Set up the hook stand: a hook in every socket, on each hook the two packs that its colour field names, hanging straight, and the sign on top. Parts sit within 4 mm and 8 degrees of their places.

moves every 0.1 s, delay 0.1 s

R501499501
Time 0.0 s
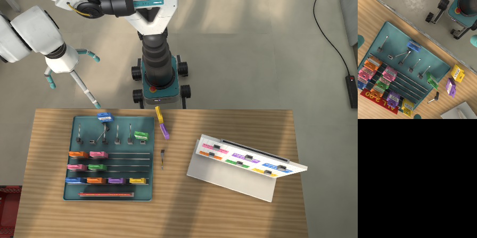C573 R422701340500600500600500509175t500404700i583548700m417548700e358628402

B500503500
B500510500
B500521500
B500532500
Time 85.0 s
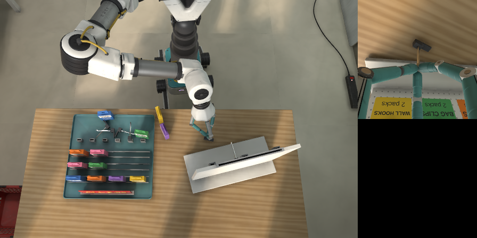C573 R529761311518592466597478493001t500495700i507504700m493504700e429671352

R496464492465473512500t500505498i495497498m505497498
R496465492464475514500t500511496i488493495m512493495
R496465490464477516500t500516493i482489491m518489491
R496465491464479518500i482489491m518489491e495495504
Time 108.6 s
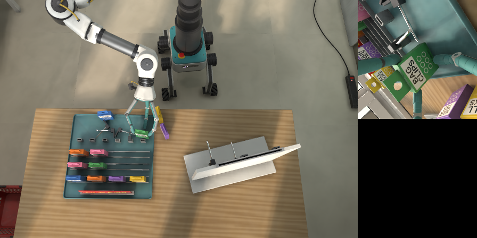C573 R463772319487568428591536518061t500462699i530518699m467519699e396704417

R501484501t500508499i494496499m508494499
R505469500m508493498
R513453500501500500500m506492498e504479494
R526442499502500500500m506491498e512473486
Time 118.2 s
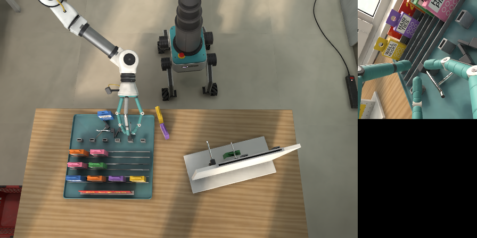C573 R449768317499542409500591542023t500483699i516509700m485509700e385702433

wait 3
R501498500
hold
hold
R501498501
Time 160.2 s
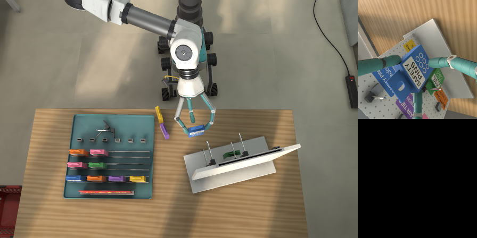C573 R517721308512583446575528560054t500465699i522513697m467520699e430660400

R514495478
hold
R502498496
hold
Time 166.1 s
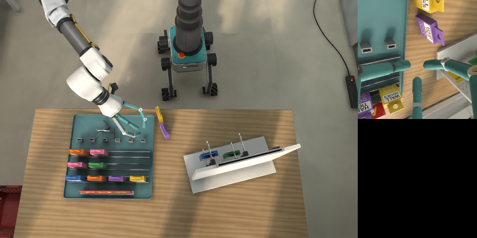C573 R461750314551581472568441457023t500481699i515509699m485509699e392686422

R437527512530526480500e498513502
R439527512530525481500e504512492
R447529510527521484500e509515487
R458532508522516488500
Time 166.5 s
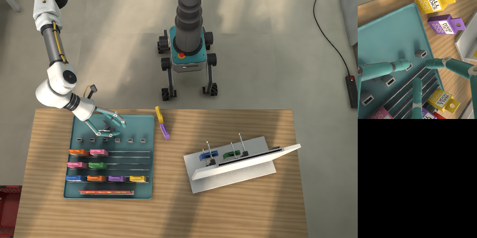C573 R440759319563575481535450421028t500479700i518510700m483510700e390691425

R475534506514510493500
R489531504
R498521503
hold
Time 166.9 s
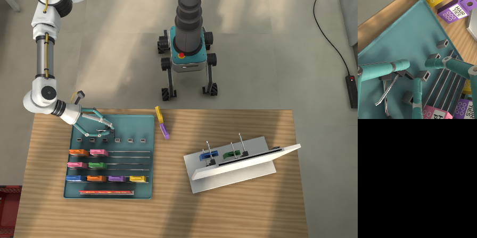C573 R429770321570570485517464408028t500479700i518510700m483510700e393696421

hold
R501499502
hold
hold
R502506501500499500500
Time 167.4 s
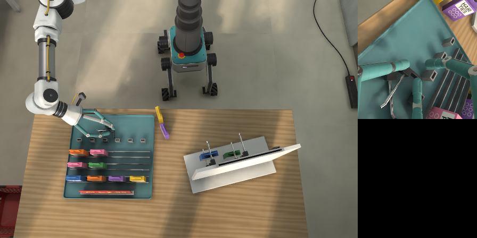C573 R429773321569571485517465408028t500479700i518510700m483510700e393697421

R502513501500498501500
R503518500
R502516501
R501510502
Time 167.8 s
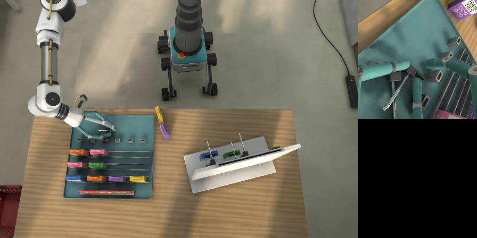C573 R429778321569571487519465408028t500479700i518510700m483510700e395699419

hold
hold
hold
Rt500505500i495497500m505497500
hold
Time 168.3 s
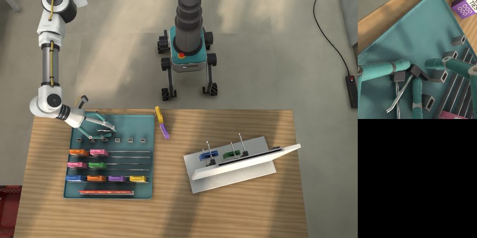C573 R429780321569571487519465408028t500480700i518510700m483510700e395700418

Rt500505500i495497500m505497500
Rt500500499i495497500m500500499
Rt500499500i495497500
Ri495497500
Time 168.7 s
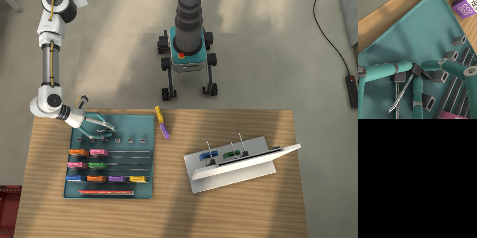C573 R429780321569571487519465408018t500483699i511506700m485509700e395701418

Ri495497500
Ri495497500m500499500
Rt500502500i498499499m501499500
Rt500508497i491495495m509494497
R501499501
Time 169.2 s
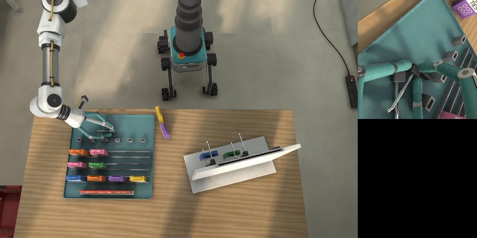C573 R429780321569571487519465408015t500483700i506503700m485509700e395700418

Rt500508497i490495496m510494496
Rt500508498i489494496m511493496
Rt500509497i488494495m512492496
Rt500511497i487493494m513491495
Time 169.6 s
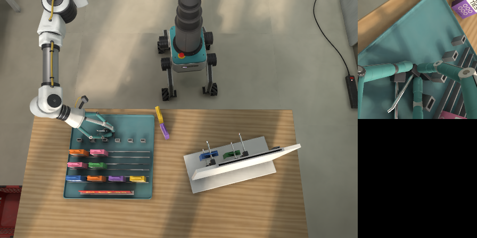C573 R429780321569571487519465408012t500485699i505503699m486509699e395701418

Rt500512496i487492494m511490495
R501497502t500513496i486491494m512489495
R501488502t500514495i485491493m513488494
R503476502500499501500i486491494e500491501
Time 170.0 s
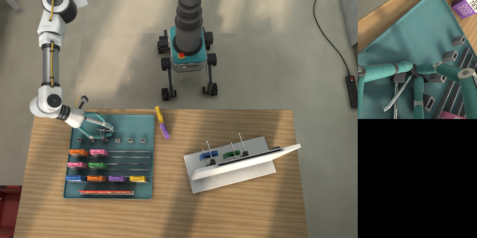C573 R429780321569571487519465408010t500485699i504502698m488509699e395701418

R513460502497497503500e496480503
R527450503495494508500i487491494m514488494e493474509
R547448503490489513500e494471508
R564453503487485518500
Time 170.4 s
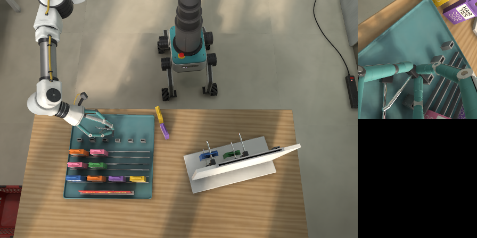C573 R433768321566574487524463410009t500485699i503502699m488509699e392692422

R574460504483479521500i488491494m513487494
R579467504480475521500
R580473505478470521500e516481484
R580479505477467520500e520481481
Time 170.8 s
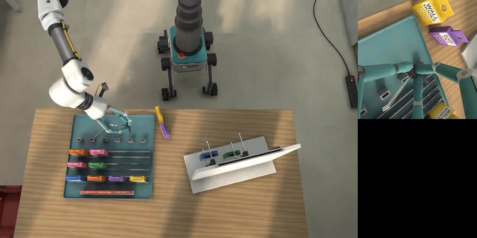C573 R453757322552584486550457425009t500485699i503502699m488508699e393686421

R581486505476465519500e525484476
R581492504477465518500e530485473
R582500503478465517500t500514496m513486494
R582505501479466517500
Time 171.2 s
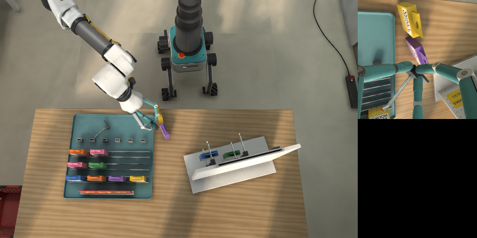C573 R479752322538590480583457464009t500485699i503502699m488508699e401679414

R582512501479467516500i488490494m514485493e543498467
R580517500480468515500t500515495i488491494e547501467
R578523501481471513500t500518494i486490493m517485492e548505469
R576529501482474512500t500520493i484489491m520484490e551509470
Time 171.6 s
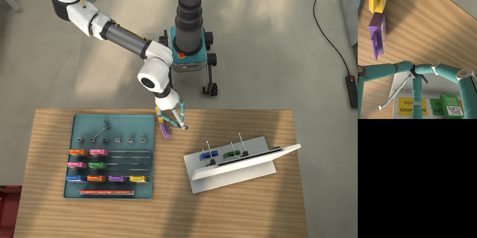C573 R506755321529591471596472508009t500485699i502501698m487507699e416677402

R571534502482478510500i483488491m521483490e550513473
R565537502484481509500t500517494i487490493m518485491e546519477
R548539502488486506500t500514495i490492495m514487493e534525483
R530540502492491504500e524527488
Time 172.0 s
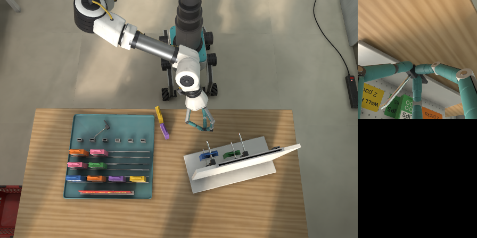C573 R533768320526588460591492541009t500485699i502501698m487507699e437682391

R514536502t500515495
R505528502i491492495m514486493
R501517501
hold
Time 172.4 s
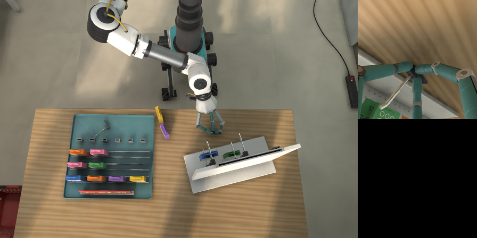C573 R538779320526587457589496546009t500485699i502501698m487507699e440688389

hold
hold
hold
R502499501499500502500
R503499502498500506500
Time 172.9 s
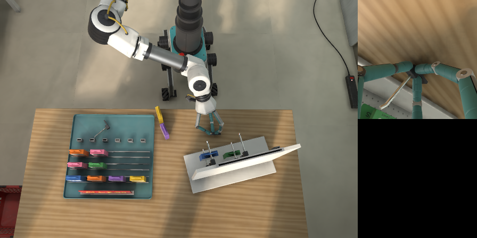C573 R538781320526586457589496546009t500485699i503501698m487507699e440690389

R504500502497500510500
R504500502497500512500
R503501502497501511500i492493496
R502501501
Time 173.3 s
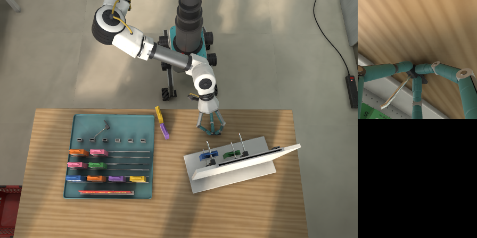C573 R538782320517587455588507546009t500485699i503501698m487507699e447688387

R501501501
R500501501
R500501501
R501501501
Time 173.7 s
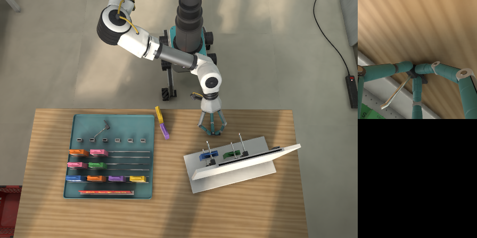C573 R538782320513587453588511546009t500485699i503501699m487507699e449688387

R501502501
Rt500517494i491493496m516484492
R501503501t500518494i489491495m518483491
R501499501t500521492i485489492m521481489
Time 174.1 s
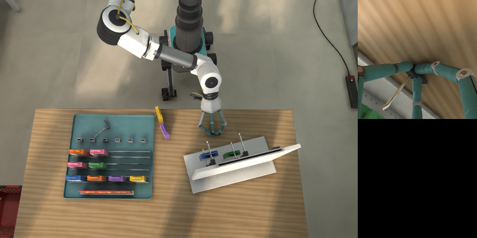C573 R538782320513587453588511546009t500485699i503501699m487507699e449688387

Rt500520493
hold
hold
hold
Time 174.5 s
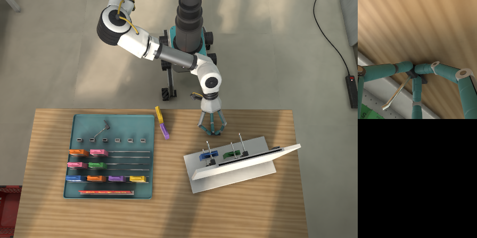C573 R538782320513587453588511546009t500485699i502500699m487507698e448688387

hold
Rt500511496i492494496m512489494
Rt500501500i499499500m501499500
Rt500499500i501500500m499500500
Rt500499500i502501500m499501500
Rt500498500i503501500m499500500
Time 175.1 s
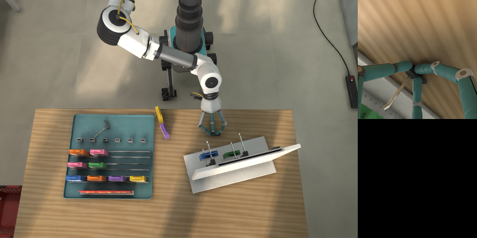C573 R538782320513587453588511546012t500483699i503501699m485508699e449688387

Rt500498500i503502500m498501500
Rt500494500i510506501m495503500
Ri518511501
Rt500498500i519512501m498501500
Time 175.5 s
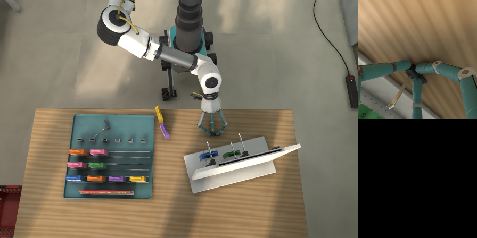C573 R538782320513587453588511546018t500480699i505502698m483510699e449688387

Rt500502500i519512502m501499500
Ri517510503
Ri516509504
Ri516509505
